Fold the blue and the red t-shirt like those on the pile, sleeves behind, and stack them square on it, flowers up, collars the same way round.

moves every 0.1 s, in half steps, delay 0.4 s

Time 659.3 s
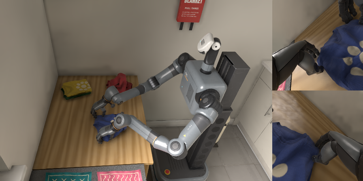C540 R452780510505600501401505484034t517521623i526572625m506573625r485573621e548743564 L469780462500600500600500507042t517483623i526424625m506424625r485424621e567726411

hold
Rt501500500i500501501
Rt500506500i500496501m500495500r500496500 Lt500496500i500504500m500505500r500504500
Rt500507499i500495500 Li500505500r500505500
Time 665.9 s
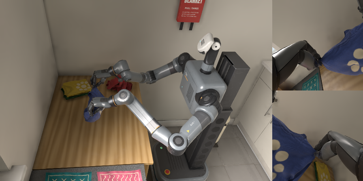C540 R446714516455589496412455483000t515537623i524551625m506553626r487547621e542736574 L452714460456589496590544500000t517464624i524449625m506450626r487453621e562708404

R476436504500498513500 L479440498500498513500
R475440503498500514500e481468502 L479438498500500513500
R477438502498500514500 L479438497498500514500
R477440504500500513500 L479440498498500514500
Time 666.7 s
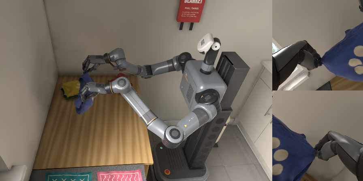C540 R435687517439579492423439481000t515538623i524552625m506553626r487547621e534723572 L442687459439579492579561501000t517464624i524449625m506450626r487453621e556700409

R487464501500500509500 L486464498499500507500
R490476502 L490476498499500507500
R495488502 L495488498
R499498503501500502500
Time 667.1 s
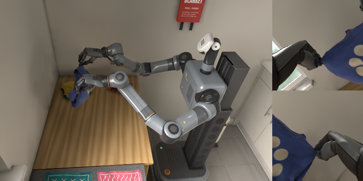C540 R430674517433573491429432482000t515538623i524552625m506553626r487547621e530717571 L437674459432573491573568500000t517464624i524449625m506450626r487453621e553695412

L501500497
hold
hold
hold
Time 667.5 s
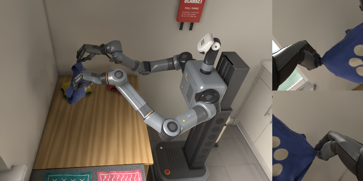C540 R428669517430571491431430482000t515538623i524552625m506553626r487547621e529713569 L435669459430571491571571500000t517464624i524449625m506450626r487453621e551694413

hold
hold
hold
hold
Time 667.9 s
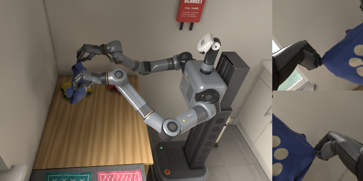C540 R428669517430571491431430482000t515538623i524552625m506553626r487547621e529713570 L435669459430570491571571500000t517464624i524449625m506450626r487453621e551694413

hold
hold
hold
hold
hold
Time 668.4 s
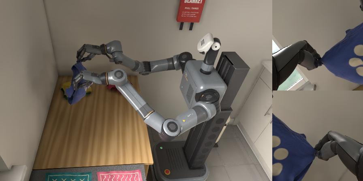C540 R428669517430571491431430482000t515538623i524552625m506553626r487547621e529713570 L435669459430570491571571500000t517464624i524449625m506450626r487453621e551694413

hold
hold
R503510503 L504510498
R508520503 L508522499
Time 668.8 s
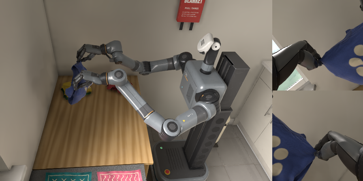C540 R428669517430571491431430482000t515538623i524552625m506553626r487547621e529713570 L435669459430570491571571500000t517464624i524449625m506450626r487453621e551694413

R512534503 L513534499
R517544503 L516542501
R520552504 L521552502
R524556504 L525558502
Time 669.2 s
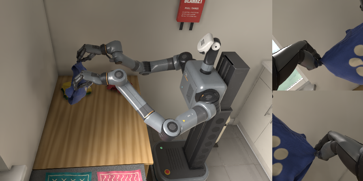C540 R428670517430571491431430482000t515538623i524552625m506553626r487547621e529714570 L436670459430570491571571500000t517464624i524449625m506450626r487453621e551694413

R528558505 L529560500
R530558504 L530558499e526528479
R531556506 L531556501e526524479
R533554505 L532554503501500497500
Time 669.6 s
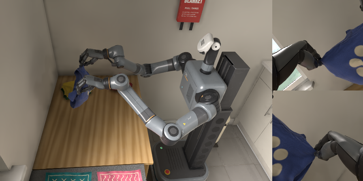C540 R431678517430571491431430482000t515538623i524552625m506553626r487547621e532721572 L439678460429570491571571500000t517464624i524449625m506450626r487453621e554700411

R534554507501500497500 L534554502
R536552506e532534523 L537552503498502496500
R540548506503500497500 L540548501498502496500
R543548507 L543548502500500496500
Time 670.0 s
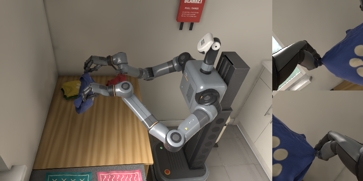C540 R438690518430571490431429482000t515538623i524552625m506553626r487547621e539731575 L445690460429570491570571500000t517464624i524449625m506450626r487453621e559706407

R543548507503498497500 L543548502500500496500
R545546506 L544548504498502496500e531514481
R545544508503500497500 L546546503498502496500
R547544507502500495500 L547544503498500496500
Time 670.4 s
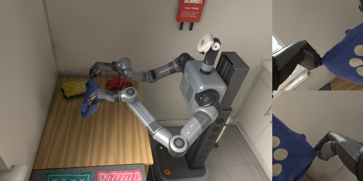C540 R445701519431572491430431481000t515538623i524552625m506553626r487547621e546738579 L452701461431571491572570499000t517464624i524449625m506450626r487453621e565712404

R549546506 L550544504500500496500
R549546506501498497500 L550544504499502494500
R548544509503498497500 L550544504
R548542509 L548544504498500496500
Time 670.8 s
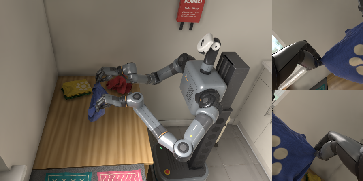C540 R454710520432573491429432480000t515538623i524552625m506553626r487547621e554745583 L462711463432573492573568498000t517464624i524449625m506450626r487453621e571716400

R549544506502498495500 L547544503498500496500e533508485
R549544506 L547544503498502496500
R547544507503500497500 L548544504500502496500
R547546507503500497500e552510523 L548546504500502496500
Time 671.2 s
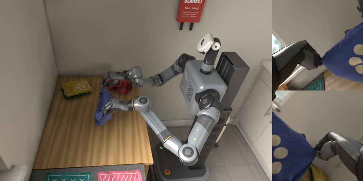C540 R465720522434575491428434478000t515538623i524552625m506553626r487547621e564751587 L472720464434575492575566497000t517464624i524449625m506450626r487453621e578720397

R545546508501498497500 L546546503498502496500
R545544508501498497500 L546546503498502496500
R545546508503498497500 L546546505498500496500
R545546508503498497500 L546546505500500496500
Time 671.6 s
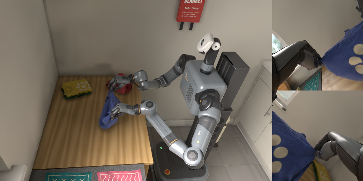C540 R475729523436576492427436477000t515538623i524552625m506553626r487547621e575755590 L482729465435576492576565496000t517464624i524449625m506450626r487453621e585722395

R546546505 L546546503499502494500e532504492
R546546505500500496500 L546546503e532502492
R545544508502498495500 L546546503498502496500
R545544508 L546546503498502496500
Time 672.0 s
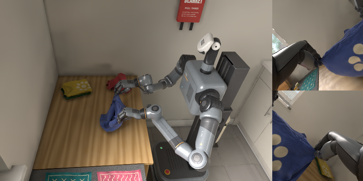C540 R484739524437577492426437475000t515538623i524552625m506553626r487547621e587756594 L492738466437577492577563495000t517464624i524449625m506450626r487453621e593725394

R547544507503498497500 L546544505
R547544507 L548544504500502496500
R547544507501498497500e557488514 L548544504500502496500
R549544506503498497500e556484512 L548544504498502496500e529500496
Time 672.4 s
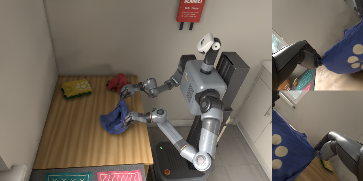C540 R494748525439579492425440473000t515538623i524552625m506553626r487547621e599757597 L501748467439579492579561493000t517464624i524449625m506450626r487453621e599727393

R549542506e556484507 L548542504498502495500
R547542507500500496500e559482504 L550540504
R550542508500500496500e558480502 L550540504500500496500
R550540508502498495500e558476502 L550542504500500496500
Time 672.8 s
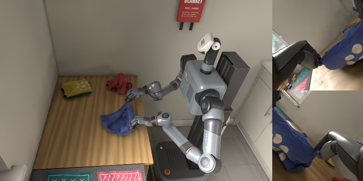C540 R503757527441580492424441472000t515538623i524552625m506553626r487547621e612755599 L511757469440580493580559492000t517464624i524449625m506450626r487453621e607729393

R552540507502498495500e557476500 L551540505500502496500
R550538508e555474499 L551538505499502494500
R547534507500500496500e549476497 L546534503
R540530506e542476496 L541530503500500496500
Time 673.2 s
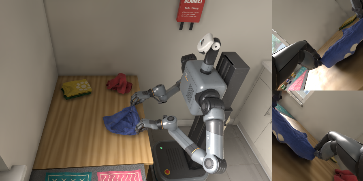C540 R514766528442581492423443471000t515538623i524552625m506553626r487547621e624751600 L521766470442581492581557491000t517464624i524449625m506450626r487453621e612729393

R531524506501500497500e531482497 L532524503
R522518505501500497500e522486499 L522518501
R512510503e511492500 L511510500
Re504496500 L506504499
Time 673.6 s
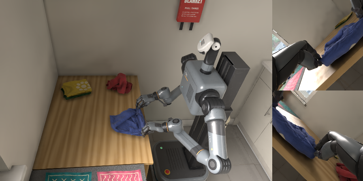C540 R524774529445583493422445470000t515538623i524552625m506553626r487547621e636746600 L531774471444583493583555490000t517464624i524449625m506450626r487453621e618730393

hold
hold
hold
hold
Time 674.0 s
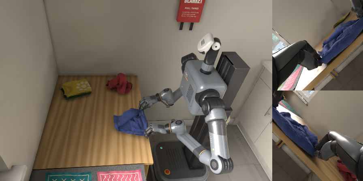C540 R529777530446584493421446469000t515538623i524552625m506553626r487547621e641743599 L536777472445583493583554490000t517464624i524449625m506450626r487453621e621730393

hold
Rt506532485i498478490m500488493r500501500 Lt504467484i498521490m500512493r500499500
Rt504517492i499492496m500498496r499509501 Lt502481492i500506497m500500497r499491501
Rt502493500i501511500m500510498r498522501 Lt500505499i501488500m500484499r498478501
Rt502479501i502522499m500521499r498525501 Lt500519500i502479500m500480499r498475500
Rt501477501i502522499m500520500r498517499 Lt500523500i502480499m500477499r498482500
Rt500482500i502517499m500515500r499509499 Lt500517501i502484499r499491499
Rt500494500i501506500m500506500r500505499 Lt500506500i501493499m500493500r500495499
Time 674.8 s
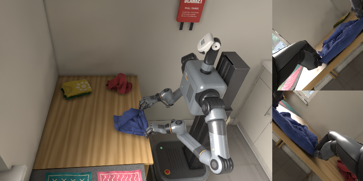C540 R529778530446584493421446469000t515538623i524553626m506554626r487549621e641743599 L536778472445583493583554490000t517464624i524448625m506449626r487451621e621730393

hold
Rt500501500i500499500
Rt500501500
hold
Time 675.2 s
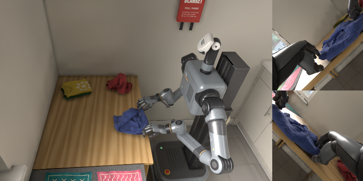C540 R529778530446584493421447469040t517518624i526575625m506575625r485573621e641743600 L536778472445583493584554490040t517482623i526427625m506425624r485427622e621730393

Rm500499500
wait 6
R497490503 L500490496t500497500i500502500m500502500r500502500
R494480507 L500478489t500494499
R490468511 L499464483t500498500i500501500m500502500
R484464514 L498458481501502497500t500496500i500501500
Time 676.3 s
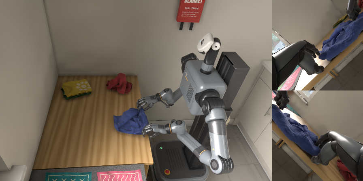C540 R529778530446584493421447469042t517517624i526576625m506576625r485576621e641743600 L536778472446584493584554490043t517483624i526424624m506424625r485424621e621730393

R480468518500500496500 L491460484499510494500t500491499i500505500m500503499
R477478517500498491500 L481464493498516490500t500501500i500501500m500501500
R478484514500498491500 L478472499500518489500
R481490511500500491500 L477480508500518489500m500499500e495482494
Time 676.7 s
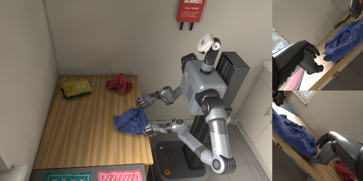C540 R527773532446584493421447469042t517517624i526576625m506575625r485576621e640743602 L536772469446584493584553490037t517479623i526425624m506426625r485425621e621726391

R483494510500500491500 L477484513500518491500m500499500e571566536
R487494506499498494500 L478488501501512493500e581576542
R493494503 L487488491499506498500e519508507
R493498503501500497500 L489492496499504498500e471468480
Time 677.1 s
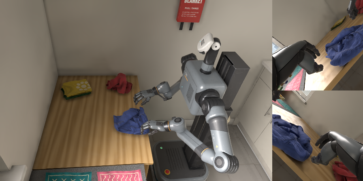C540 R523768535451587492418451468042t517517624i526576625m506575625r485576621e632742608 L532765468452588498586547480035t517478623i526427624m506427625r485425621e619715386

R491500504 L486500498501504497500e462466480
R493498503501500497500 L486500504501506497500e459466481
R496498502499500498500 L491496504499506498500e454458481
R495496502499500498500 L491496500499504498500e454448481
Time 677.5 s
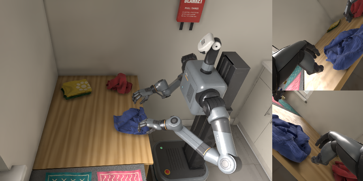C540 R520767537455589492417455468042t517517624i526576625m506575625r485576621e626742612 L529762468456590502586543472037t517480623i526427624m506426624r485425621e627722390

R495498502498500496500 L491496504500506496500e430422481
R495498502 L494494516500508496500e367352488
R493500503501500497500 L493494510500506496500e389364498
R493498503501500497500 L488490488498502496500e432390505
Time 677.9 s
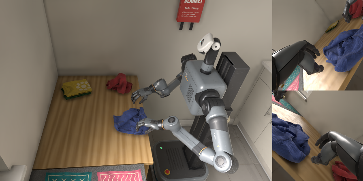C540 R519767537457590492416456468042t517517624i526576625m506575625r485576621e623742613 L526762469457590504585542469037t517480623i526427624m506426624r485425621e618714386

R486496504499498494500 L470484478498506490500e490450498
R476492509500498489500 L453480493498518486500
R468492512500498487500 L448484511499526483500
R463494515500498487500 L440480518500526485500
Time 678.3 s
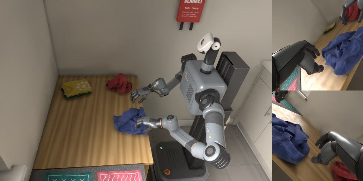C540 R518767538459591492415458468042t517517624i526576625m506575625r485576621e621742614 L525762472460591506585540465037t517480623i526427624m506426624r485425621e601696383

R461494516498500486500 L444488521500526485500
R463492515498500486500 L447490524500528485500e426436529
R463490515501498488500 L455494527498528486500e424438535
R462488517502496490500 L454496530495528489500e429454537
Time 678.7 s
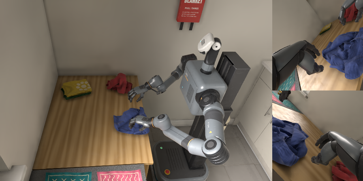C540 R512766540466594491412465466042t517517624i526576625m506575625r485576621e612741617 L515757471471595509583530453037t517480623i526427624m506426624r485426621e597688384

R457490517502496490500 L455500540494528492500e429466541
R455488518503496492500 L455504551493530494500
R453488517503496492500 L456506562494530496500
R451488518503496492500 L455510566494528496500
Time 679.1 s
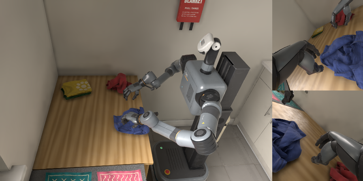C540 R504764543476597491410474465042t517517624i526576625m506575625r485576621e601738621 L505756476484598513574521436037t517480623i526427624m506426624r485426621e583679389

R451490518503496492500 L456514568493528494500
R453488517504496494500 L457516566491528495500
R454488519504496494500 L461516559492528497500e441444656
R455488516501496493500 L468518550492528497500e459470646
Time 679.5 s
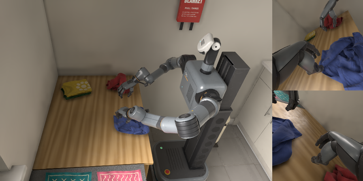C540 R494762547483598493409481462042t517517624i526576625m506575625r485576621e590734623 L495757488491599511559514420037t517480623i526427624m506426624r485426621e565670401

R459486512501496493500 L478522539494528496500
R463486510504496494500 L488530527494528496500e477524570
R467486509504498494500 L495546518495526498500e476546535
R470486507504500494500 L499564512495522498500e477562513
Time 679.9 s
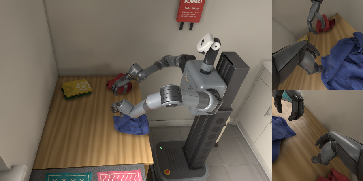C540 R484760551489599495410488459042t517517624i526576625m506575625r485576621e579729624 L487761502496600506540507409037t517480623i526427624m506426624r485425621e549656432

R476488506 L501566506495514498500e479566498
R485494505 L501556502e486556489
R493496503500500500500 L503542501e490546487
R496496502 L501530502501500502500e496532486
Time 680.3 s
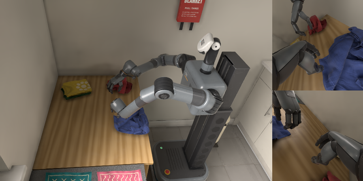C540 R476757553494600497410493457042t517517624i526576625m506575625r485576621e571726622 L484769507500600502521502402037t517480623i526427624m506426624r485426621e543659450

L500516500e499516492
Le498508496
R498502501 Li500499501
R498502501 Lm500499501
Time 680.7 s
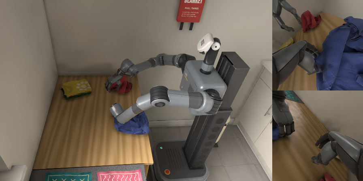C540 R473756554495600498410495456042t517517624i526576625m506575625r485576621e568724621 L484781508500600500517500401037t517480623i526427624m506426624r485426621e539672449

hold
Lt499500501
hold
Li500498501m500498501
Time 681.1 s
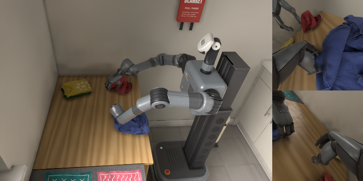C540 R473756554495600498410495457042t517517624i526576625m506575625r485576621e568724621 L484781508499600501517501401037t517480623i526427624m506427624r485426621e539674447

Li500498500
Lt499501500
R496502500 Li500498500
Li500498500
Lt500495499i500503500m500504500r500503500
R500500500 Lt500494500i500505500m500505500r500504500
Lm500505500r500504500
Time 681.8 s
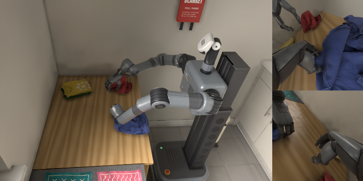C540 R473756554495600498410495457042t517517624i526576625m506575625r485576621e568724621 L484781508499600501517501401036t517479624i526427625m506427625r485426621e539674447

Lt500495500i500505500m500505500r500504500e500506496
R497500499 L502510495t500495500i500505500m500505500r500504500
Lt500495500i500505500m500505500r500504500
Lt500494500i500505500m500505500r500504500
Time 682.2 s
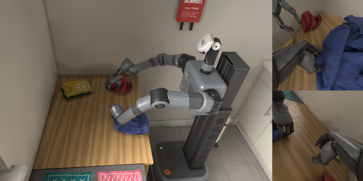C540 R473756554495600498410495457042t517517624i526576625m506575625r485576621e568724621 L484781508499600501517501401030t516476624i526429625m506430625r485428621e539674447

Lt500494499i500505500m500505500r500504500
Lt500494499i500505500m500505500r500504500
R499502498 Lt501494500i500505500m500505500r500504500
Li500505500m500505500r500504500
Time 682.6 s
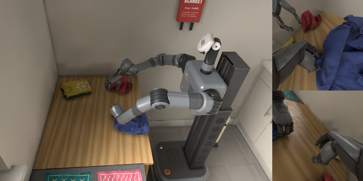C540 R473755554495600498410495457042t517517624i526576625m506575625r485576621e567724621 L484781508499600500517501401021t516472624i525434625m506436624r486433621e539674447

Lt500496500i500505500m500505500r500504500
Lt500494500i499505500m500505500r500504500
Lt500493500i499506500m500505500r500504500
Li499506500m500505500r500504500
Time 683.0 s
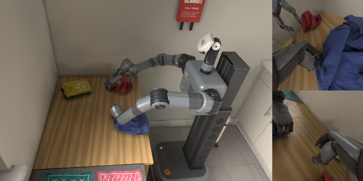C540 R473756554495600498410495457042t517517624i526576625m506575625r485576621e567724621 L484781508499600501517501401010t516466624i525440625m506441624r486438621e539674447

Lt501493499i499507499m500506500r500504500
Lt501497498i500503499m500506499r500504500
Lt502485496i499508497m500504498r501507500
Lt503472490i499515494m500507496r501507500
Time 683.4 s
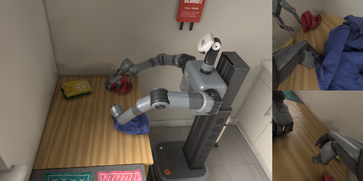C540 R473756554495600498410495457042t517517624i526576625m506575625r485576621e567724621 L484781508499600500517501401002t516463625i524444625m506446625r486443621e539674447

Lt505461482i498521491m500510494
Lt506461481i498522490
hold
R499500503 Le499510494
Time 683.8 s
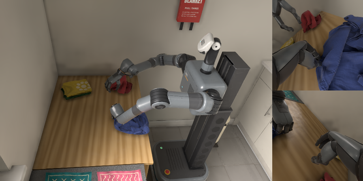C540 R473756554495600498410495457042t517517624i526576625m506575625r485576621e567724621 L484781508499600500517501401000t516463625i524447625m506448625r487449621e539674447

hold
L503510497e500512489
R497502499 Le500512489
L502510495
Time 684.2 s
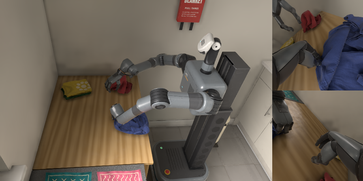C540 R473756554495600498410495457042t517517624i526576625m506575625r485576621e567724621 L484781508499600500517500401000t515461625i524448625m506447625r487453621e539674447

hold
hold
L502510495
L501510493
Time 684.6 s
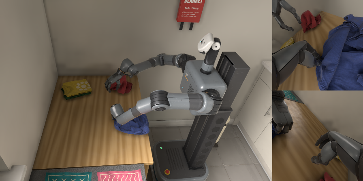C540 R473756554495600498410495457042t517517624i526576625m506575625r485576621e568724621 L484781508499600500517500401000t515461625i524447625m506447625r487453621e539675444

hold
L502510495
L502510495
hold
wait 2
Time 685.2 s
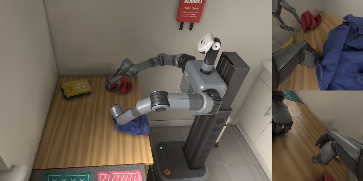C540 R473756554495600498410495457042t517517624i526576625m506575625r485576621e568724621 L484781507499600500517501401000t515461625i524447625m506447625r487453621e539675444

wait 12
L503500497
L502490495
L498474496499498498500
L498460496
L497452493500496500500e509470485
L493452490500496500500e510476478
L492460486500494500500e510476482
